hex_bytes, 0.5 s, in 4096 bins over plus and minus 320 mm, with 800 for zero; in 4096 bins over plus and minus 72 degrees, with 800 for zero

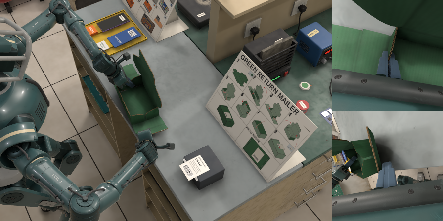R -85 1363 834, -1 70 72, 27 69 -67, 0. L -173 1393 1134, 49 86 17, 38 -4 -92, 3. Base. Camera 2278, -1 82 58, 100 1 0

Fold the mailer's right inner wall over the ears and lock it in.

8CD60990180788C805AC38008048018187FC808FF2800800800
